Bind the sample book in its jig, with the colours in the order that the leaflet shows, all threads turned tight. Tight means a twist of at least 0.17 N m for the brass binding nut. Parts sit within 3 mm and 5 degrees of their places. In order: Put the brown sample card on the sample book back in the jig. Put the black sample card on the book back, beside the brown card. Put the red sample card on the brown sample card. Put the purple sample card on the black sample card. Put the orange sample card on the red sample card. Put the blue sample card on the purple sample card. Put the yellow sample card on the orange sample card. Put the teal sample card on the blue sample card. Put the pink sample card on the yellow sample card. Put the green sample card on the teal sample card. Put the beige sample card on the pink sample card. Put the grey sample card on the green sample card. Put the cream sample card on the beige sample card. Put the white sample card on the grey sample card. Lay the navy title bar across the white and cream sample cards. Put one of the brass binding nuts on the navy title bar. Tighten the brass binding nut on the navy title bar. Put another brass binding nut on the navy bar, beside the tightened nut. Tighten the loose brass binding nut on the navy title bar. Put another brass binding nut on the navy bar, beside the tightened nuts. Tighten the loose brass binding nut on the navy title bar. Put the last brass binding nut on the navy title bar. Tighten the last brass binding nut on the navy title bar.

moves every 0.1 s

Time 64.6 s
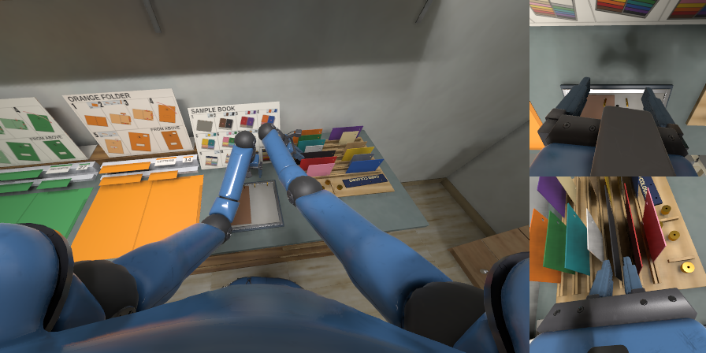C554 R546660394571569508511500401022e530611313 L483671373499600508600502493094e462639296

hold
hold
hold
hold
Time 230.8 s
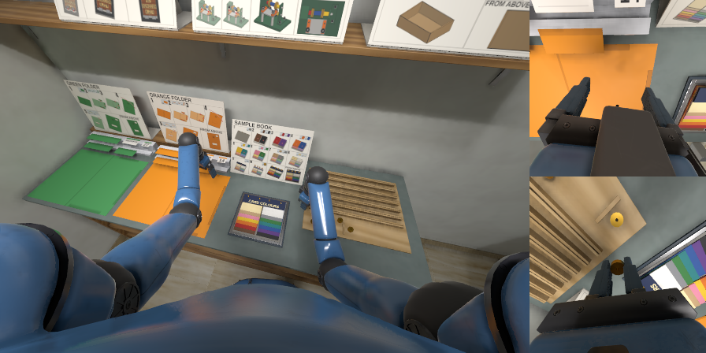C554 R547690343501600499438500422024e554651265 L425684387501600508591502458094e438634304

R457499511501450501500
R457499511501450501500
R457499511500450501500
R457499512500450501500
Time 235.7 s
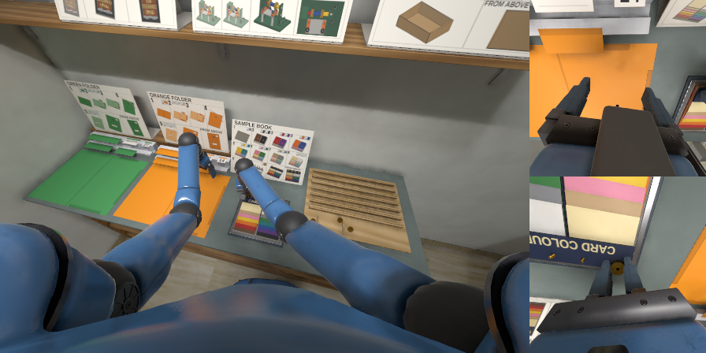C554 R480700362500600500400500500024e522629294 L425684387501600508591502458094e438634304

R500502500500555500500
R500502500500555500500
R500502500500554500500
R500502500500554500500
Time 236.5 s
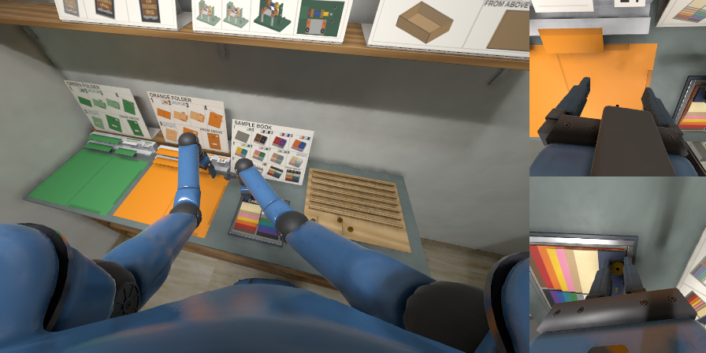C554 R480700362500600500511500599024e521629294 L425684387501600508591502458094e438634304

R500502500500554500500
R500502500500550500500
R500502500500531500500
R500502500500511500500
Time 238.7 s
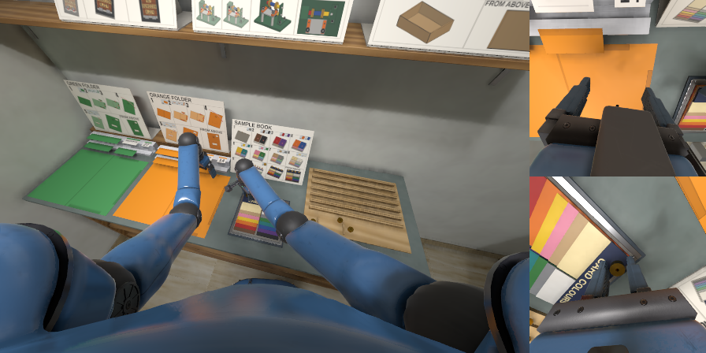C554 R480700361500600500435500576033e522629294 L425684387501600508591502458094e438634304

R500499500500445500500
R500500500500445500500
R500500500500446500500
R500500499500445500500
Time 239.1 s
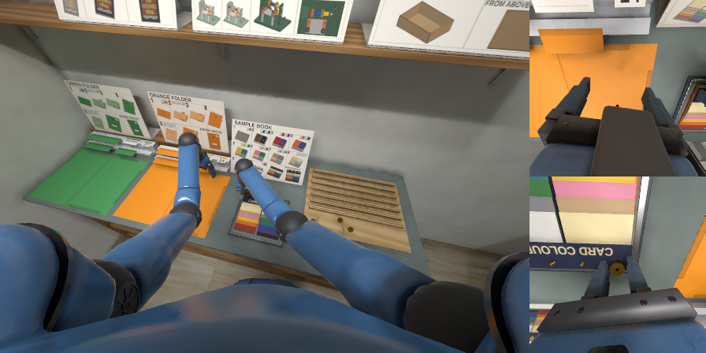C554 R480700361500600500400500491033e522629294 L425684387501600508591502458094e438634304

R500499500500445500500
R501499500500445500500
R501499500500446500500
R500500499500446500500
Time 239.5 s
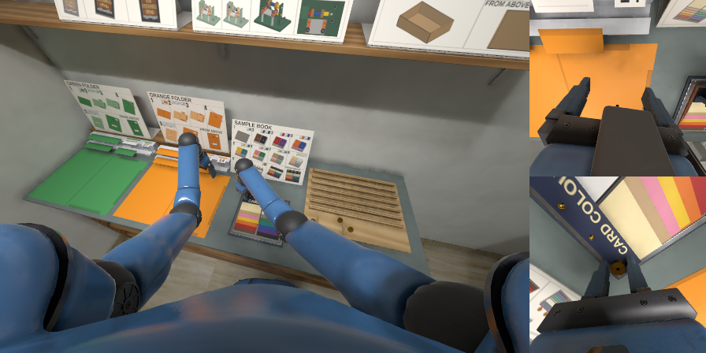C554 R480700361500600500440500420033e522629294 L425684387501600508591502458094e438634304

R500500499500445500500
R500500500500445500500
R500500500500445501500
R500499500500445501500
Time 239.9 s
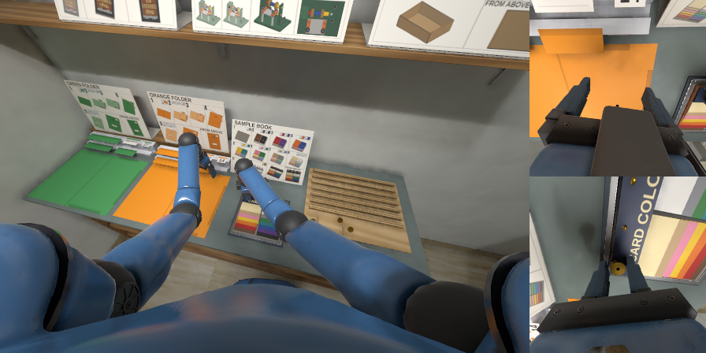C554 R480700361500600499521500402033e522628294 L425684387501600508591502458094e438634304

R500499499500446500500
R500499500501446500500
R500500500501445500500
R500500500500445500500
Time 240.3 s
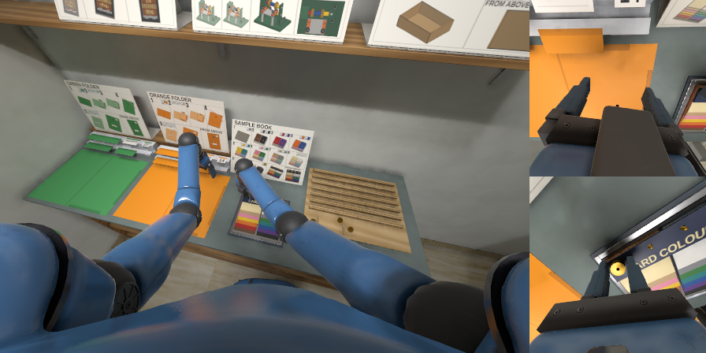C554 R480700361500600500581500442033e522629294 L425684387501600508591502458094e438634304

R500499500500449500480
R500499500500469500500
R500500499500490500500
hold
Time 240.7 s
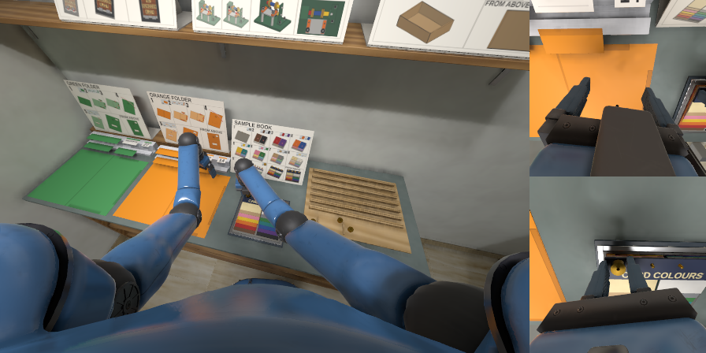C554 R480700361500600500600500498033e521629294 L425684387501600508591502458094e438634304

hold
hold
R500500500500504501500
R500500500500523500500
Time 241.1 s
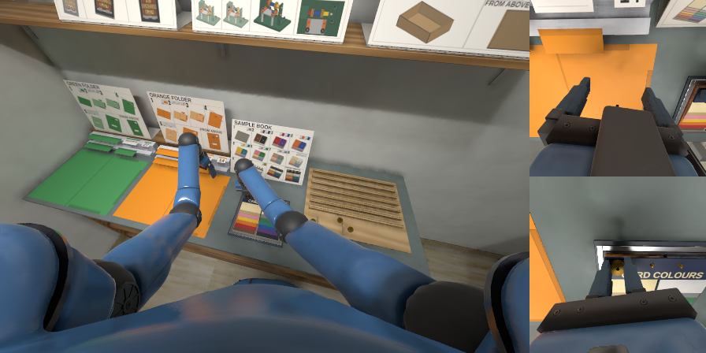C554 R480700361500600500600500495024e521629294 L425684387501600508591502458094e438634304

R500500500500544500500
R500500500500553500500
R500500500500555500500
R500500500500555500500
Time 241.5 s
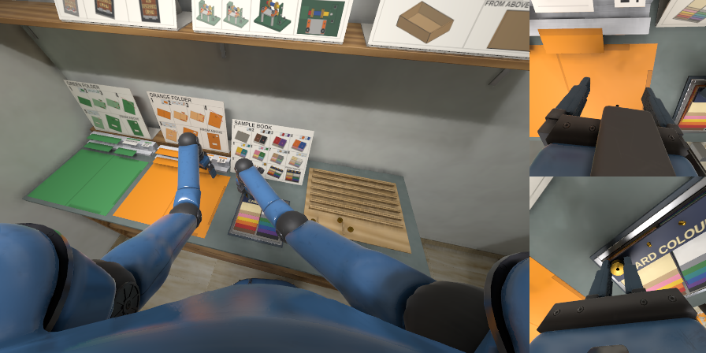C554 R480700361500600500570500428024e522629294 L425684387501600508591502458094e438634304

R500500500500555500500
R500500500500555500500
R500500500500555500500
R500500500500554500500
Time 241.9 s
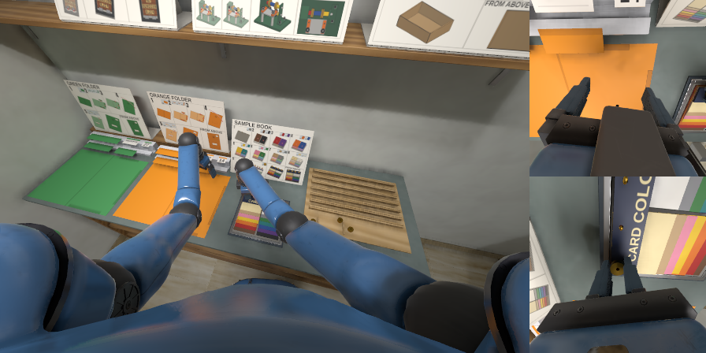C554 R480700361500600500492500400024e522629294 L425684387501600508591502458094e438634304

R500500500500555499500
R500500500500555499500
R500500500500554500500
R500500500500555500500
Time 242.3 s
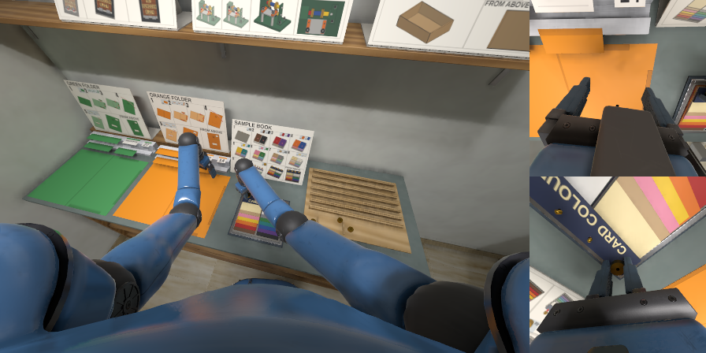C554 R480700361500600500421500439024e521629294 L425684387501600508591502458094e438634304

R500500500500555500500
R500500500500555500500
R500500500500555500500
R500500500500554500500
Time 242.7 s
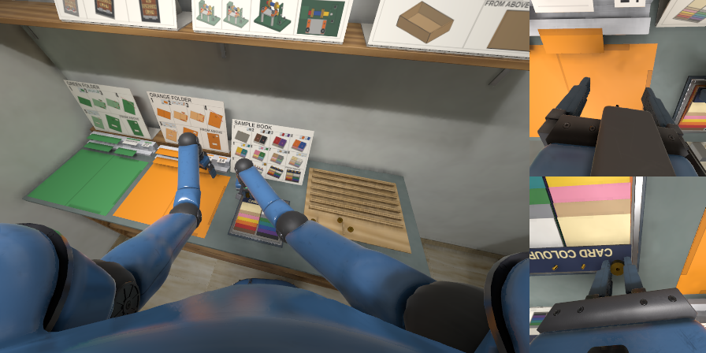C554 R480700361500600500402500520024e522629294 L425684387501600508591502458094e438634304

R500500500500555500500
R500500500500555499500
R500500500500555499500
R500500500500555500500
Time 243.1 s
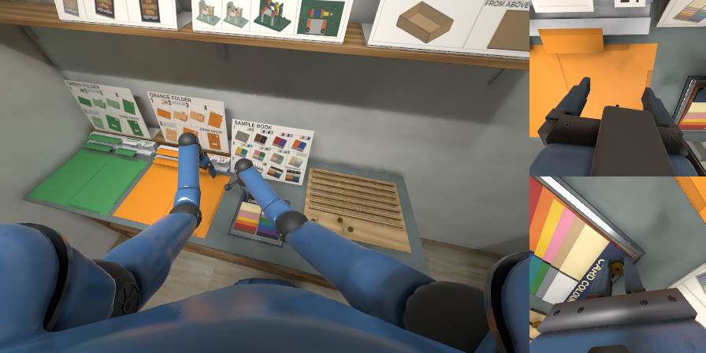C554 R480700361500600500450500586024e521629294 L425684387501600508591502458094e438634304

R500500500500554500500
R500500500500554500500
R500500500500555500500
R500500500500555500500
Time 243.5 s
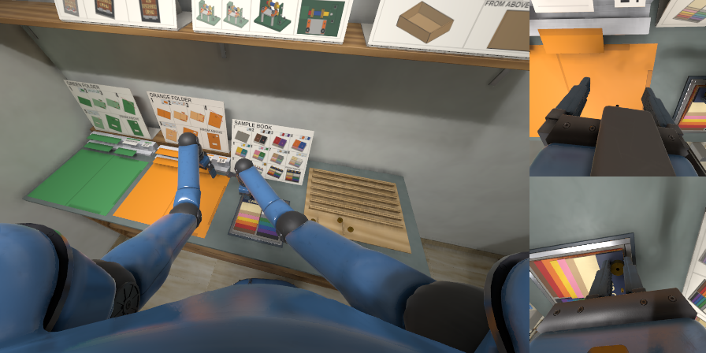C554 R480700361500600500531500595024e522629294 L425684387501600508591502458094e438634304

R500500500500551500500
R500500500500532500500
hold
hold
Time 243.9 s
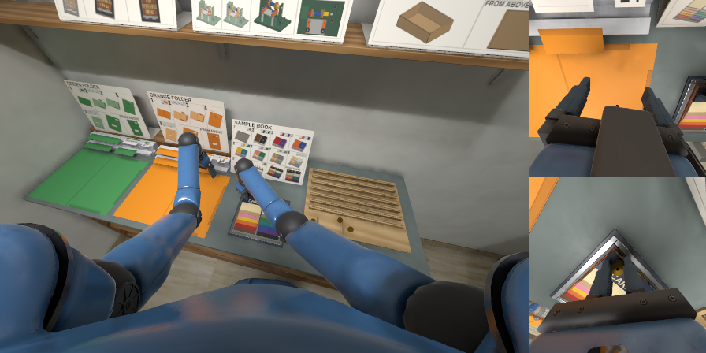C554 R480700361500600500572500569024e522629294 L425684387501600508591502458094e438634304

hold
R500500500500500500510
R500500500500500500509
hold
hold
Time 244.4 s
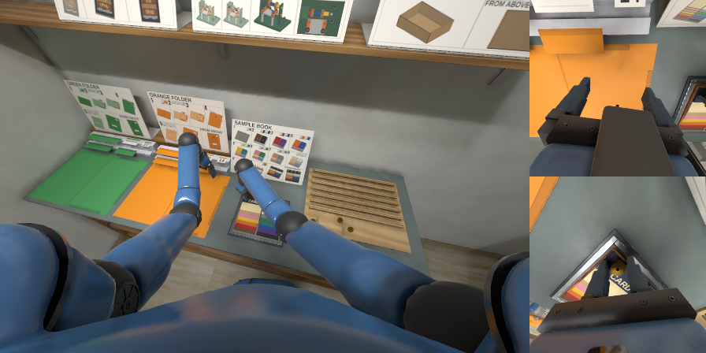C554 R480700361500600500572500569033e522629294 L425684387501600508591502458094e438634304

R500500500500487500500
R500500499500465500500
R500499499500450500500
R500499500500446500500
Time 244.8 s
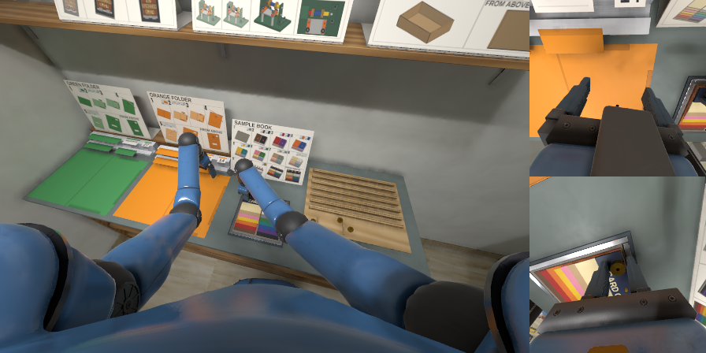C554 R480700361500600500524500597033e522629294 L425684387501600508591502458094e438634304

R500499500500446500500
R500500500500445500500
R500500500500445500500
R500499500500445500500
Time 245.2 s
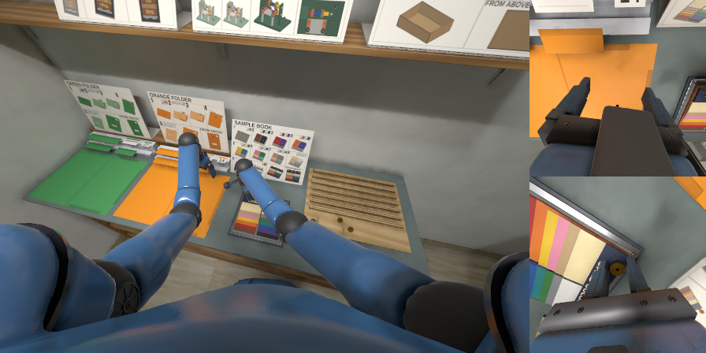C554 R480700361500600500443500582033e521629294 L425684387501600508591502458094e438634304

R500499499500446500500
R500500499499446500500
R500500500499445500500
R500499500500445501500
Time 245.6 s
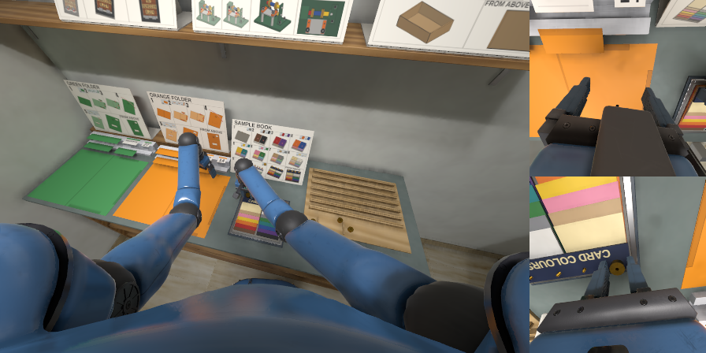C554 R480700361500600500403500523033e521628294 L425684387501600508591502458094e438634304

R500500499500445501500
R501500500500445500500
R500499500500445500500
R500499500500446500500
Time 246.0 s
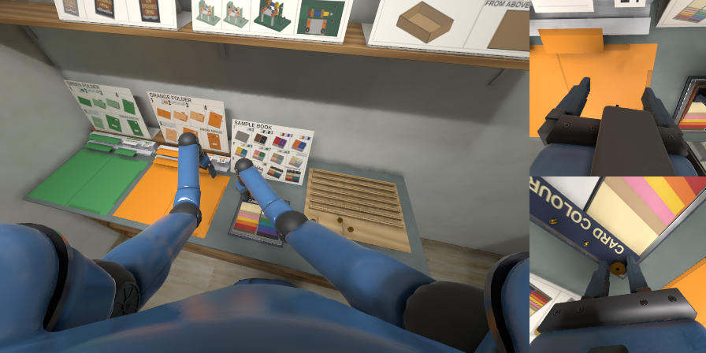C554 R480700361500600500419500442033e521629294 L425684387501600508591502458094e438634304

R500499500500446500500
R500499500500445500500
R500500499500445500500
R500500499500446500500
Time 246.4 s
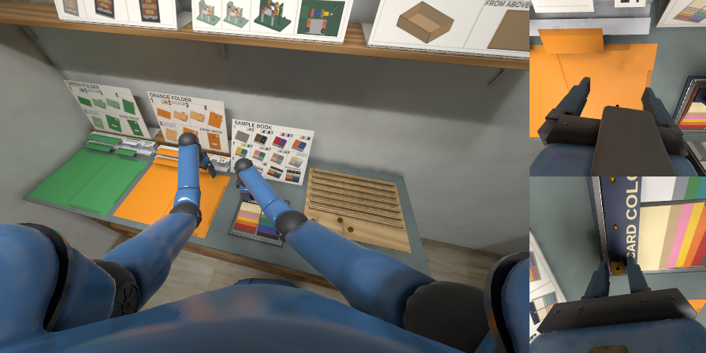C554 R480700361500600500500500400033e521628294 L425684387501600508591502458094e438634304

R500499500500446501500
R500499500500445501500
R500500500500445500500
R500500500500445500500
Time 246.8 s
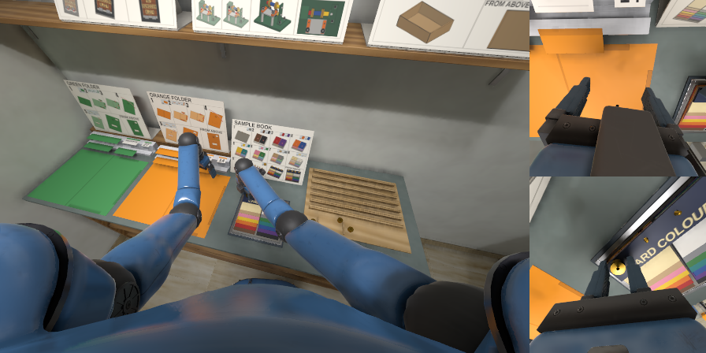C554 R480700361500600499575499434033e521628294 L425684387501600508591502458094e438634304

R500499500500445500500
R501499499500446501500
R500499499500458501480
R500500500501480500500
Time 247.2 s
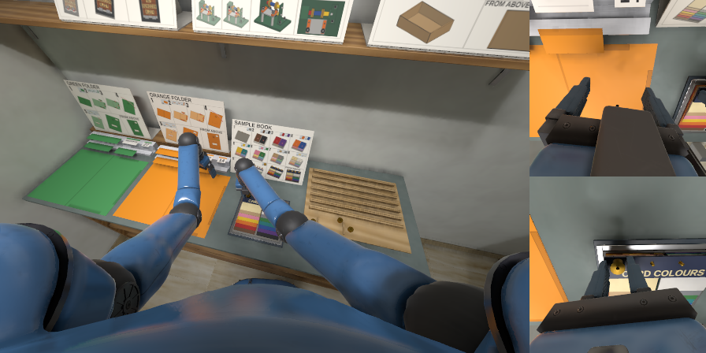C554 R480700361500600499600500497033e522629294 L425684387501600508591502458094e438634304

hold
R500500500500500500500
hold
hold
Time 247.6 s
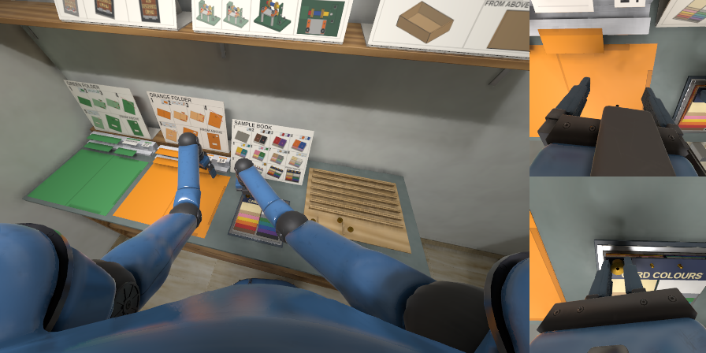C554 R480700361500600500600500498024e521629294 L425684387501600508591502458094e438634304

R500499500500513500500
R500499500500535500500
R500499500500550500500
R500499500500554500500
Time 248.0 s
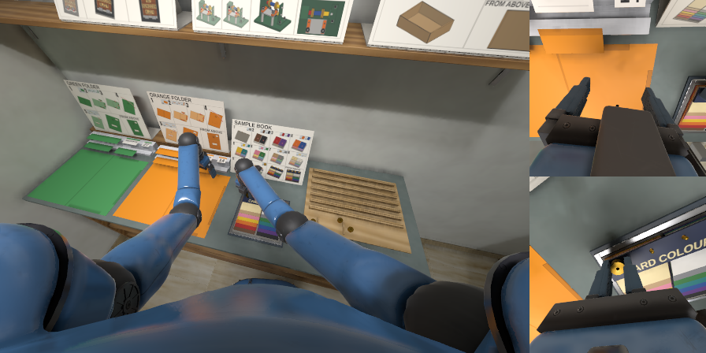C554 R480700361500600500583500445024e522629294 L425684387501600508591502458094e438634304

R500499500500555500500
R500499500500555500500
R500499500500555500500
R500499500500555500500
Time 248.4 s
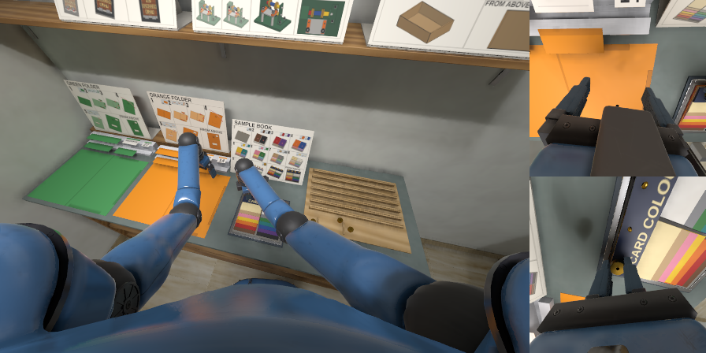C554 R480700361500600500513500401024e522629294 L425684387501600508591502458094e438634304

R500499500500554500500
R500500500500554499500
R500500500500555499500
R500500500500555500500
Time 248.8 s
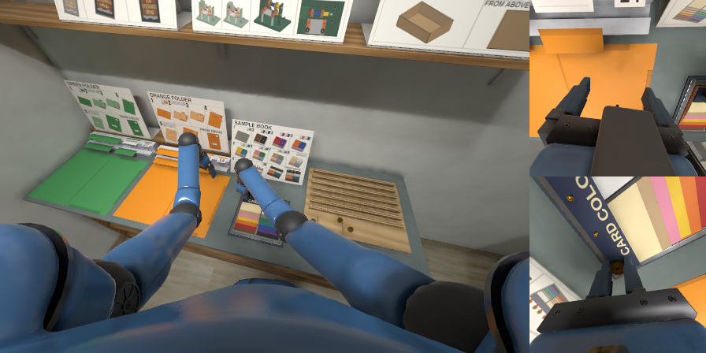C554 R480700361500600500435500424024e521629294 L425684387501600508591502458094e438634304

R500500500500555500500
R500500500500555500500
R500500500500555500500
R500500500500555500500
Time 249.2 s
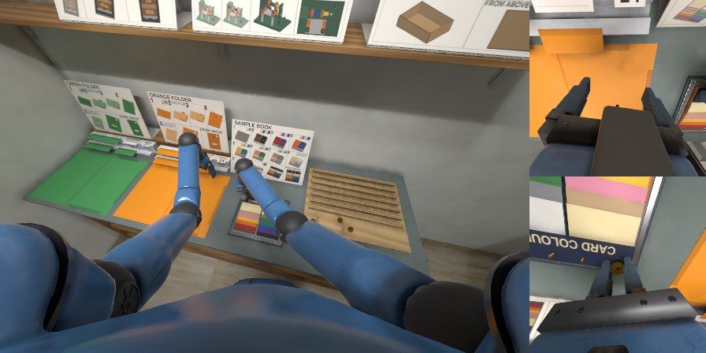C554 R480700361500600500400500499024e521629294 L425684387501600508591502458094e438634304

R500500500500555500500
R500500500500555500500
R500500500500554499500
R500500500500554499500
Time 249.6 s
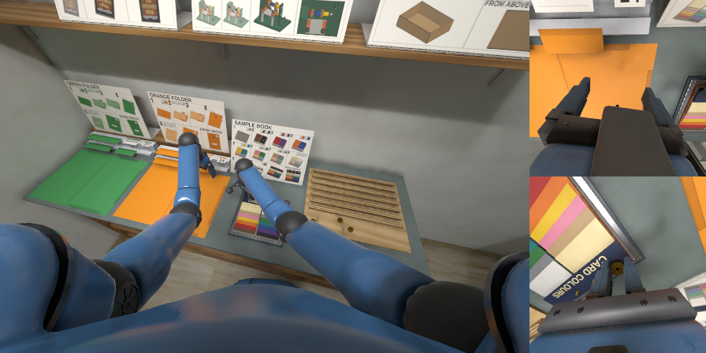C554 R480700361500600500425500566024e522629294 L425684387501600508591502458094e438634304

R500500500500555500500
R500500500500555500500
R500500500500555500500
R500500500500555500500
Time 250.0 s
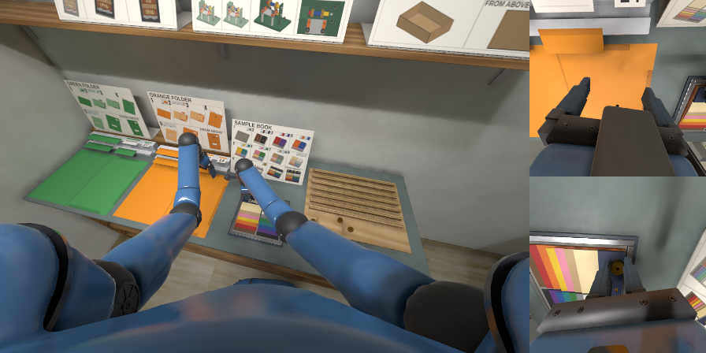C554 R480700361500600500511500599024e522629294 L425684387501600508591502458094e438634304

R500500500500555500500
R500500500500555500500
R500500500500542500500
R500500500500519500500
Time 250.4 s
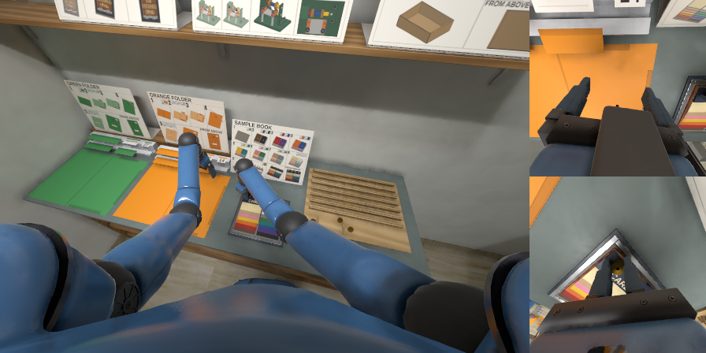C554 R480700361500600500571500570024e522629294 L425684387501600508591502458094e438634304

hold
hold
R500500500500500500510
R500500500500500500509
hold
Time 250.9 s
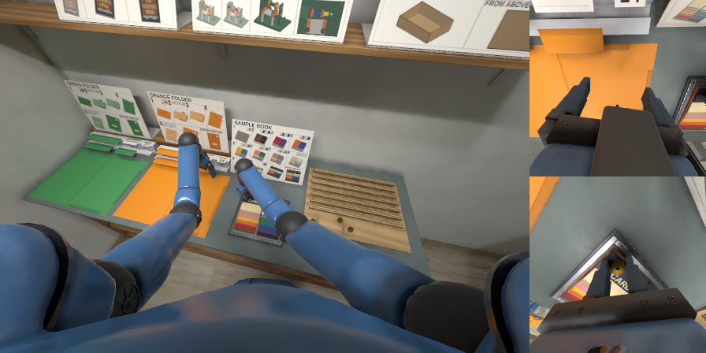C554 R480700361500600500572500569029e522629294 L425684387501600508591502458094e438634304

hold
R500499500500496500500
R500499499500477500500
R500499499500456500500
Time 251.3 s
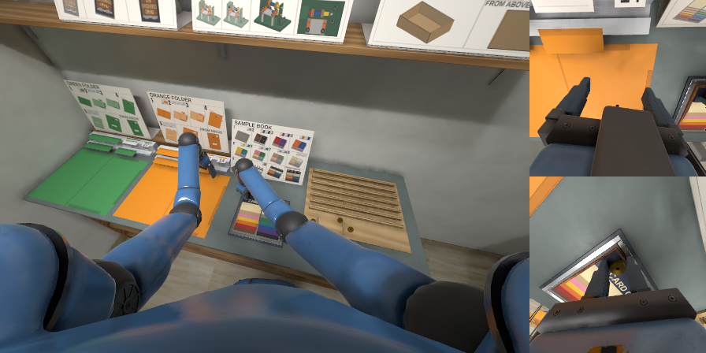C554 R480700361500600500553500585033e522629294 L425684387501600508591502458094e438634304

R500500500500447500500
R500500500500445500500
R500500500500445500500
R500500500500446500500
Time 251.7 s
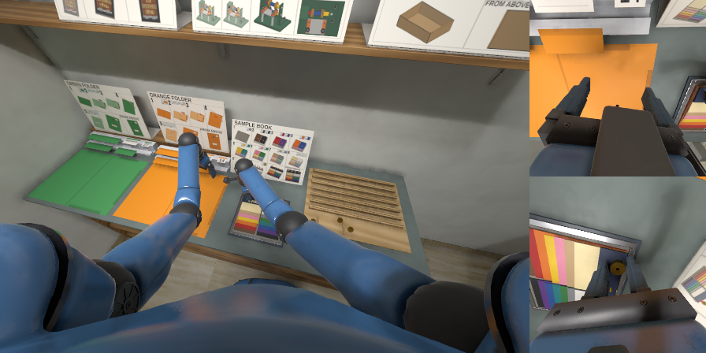C554 R480700361500600500472500596033e522629294 L425684387501600508591502458094e438634304

R500499500500446500500
R500499499500445500500
R500499499500445500500
R500500500499445500500
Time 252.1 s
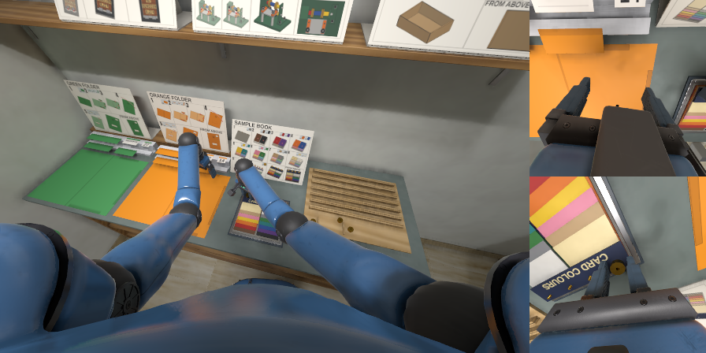C554 R480700361500600500414500552033e522629294 L425684387501600508591502458094e438634304

R500500500499446500500
R500499500500446501500
R500500499500445501500
R500500500500445500500
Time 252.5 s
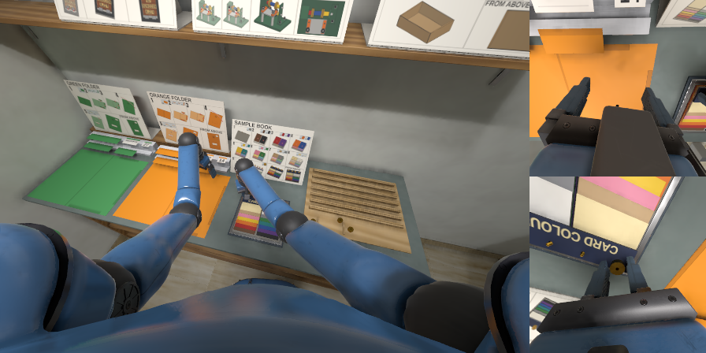C554 R480700361500600499408500460033e522629294 L425684387501600508591502458094e438634304

R500499500500445500500
R500499500500445500500
R500500499500446500500
R500500500500446500500
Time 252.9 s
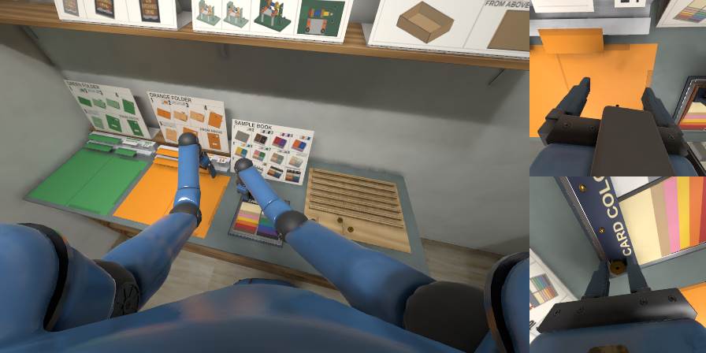C554 R480700361500600499468500405033e521628294 L425684387501600508591502458094e438634304

R501500500500445500500
R500499500500445501500
R500499499500445501500
R500499499500445500500
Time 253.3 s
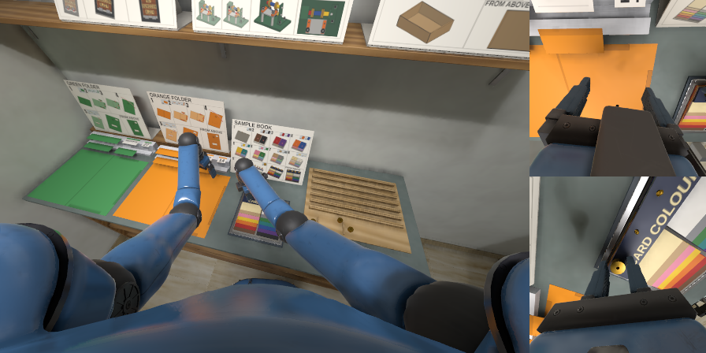C554 R480700361500600499551499414033e521629294 L425684387501600508591502458094e438634304

R500500500501446500500
R500500500500446501500
R500500500500445500500
R500499500500449500480
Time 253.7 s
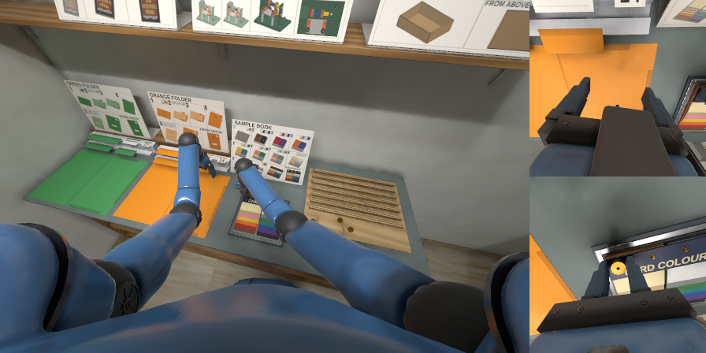C554 R480700361500600500598500480033e521628294 L425684387501600508591502458094e438634304

R500499500500469500500
R500499500500490500500
hold
R500500500500504501500
